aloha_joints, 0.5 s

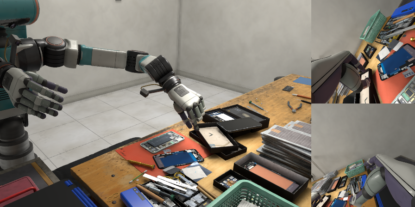R joints 69 28 -43 135 21 -88 116, 558 10 251, 46 77 -44, 88 -47 10, 93, tips 15 -10 122, 21 103 119, 4 105 123, -13 105 119, -28 101 98. L joints 76 66 -58 100 47 -57 21, 675 376 90, 28 26 -93, -95 22 -22, 7, tips 16 -27 121, 16 -63 122, 6 -36 86, -9 -31 78, -19 -32 70. Torso joints 207. Camera 1151 -225 474, -68 63 -38, 67 74 1
[1.327, 1.144, -1.013, 1.744, 0.821, -1.003, 0.364, 0.08, 0.016, -0.027, 0.121, 0.016, -0.063, 0.122, 0.006, -0.036, 0.086, -0.009, -0.031, 0.078, -0.019, -0.032, 0.070, 1.202, 0.487, -0.755, 2.348, 0.358, -1.542, 2.023, 1.00, 0.015, -0.010, 0.122, 0.021, 0.103, 0.119, 0.004, 0.105, 0.123, -0.013, 0.105, 0.119, -0.028, 0.101, 0.098, 0.207]

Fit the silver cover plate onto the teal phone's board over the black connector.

[1.413, 1.073, -1.055, 1.492, 1.108, -0.956, -0.250, 0.10, 0.015, -0.027, 0.122, 0.015, -0.068, 0.123, 0.006, -0.036, 0.087, -0.009, -0.031, 0.078, -0.018, -0.033, 0.071, 1.202, 0.488, -0.755, 2.348, 0.359, -1.542, 2.023, 1.00, 0.015, -0.010, 0.122, 0.021, 0.103, 0.119, 0.004, 0.105, 0.123, -0.013, 0.105, 0.119, -0.028, 0.101, 0.098, 0.207]
